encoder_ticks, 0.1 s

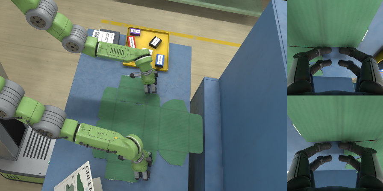R joints 5 29 13 45 159 77 66, 695 -251 826, 37 -3 -93, 5 100 -1, 15, tips 18 -16 131, 18 15 130, -18 16 130, -18 -16 130. L joints -2 31 3 55 154 83 72, 683 187 825, 33 2 -94, -6 100 0, 15, tips 18 15 130, 18 -16 130, -18 -16 131, -18 16 130. Torso joints 778. Base. Camera 556 -620 2064, 6 52 -85, 99 11 13
2107,2373,2197,2562,3855,2921,2798,15,18,-16,131,18,15,130,-18,16,130,-18,-16,130,2028,2406,2080,2677,3802,2994,2864,15,18,15,130,18,-16,130,-18,-16,131,-18,16,130,778,0,0,2048

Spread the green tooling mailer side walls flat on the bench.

2095,2296,2249,2621,3831,3017,2737,16,18,-16,130,18,16,130,-18,16,130,-18,-16,130,2053,2335,2115,2749,3790,3069,2778,16,18,16,131,18,-16,130,-18,-16,131,-18,16,131,777,0,0,2048
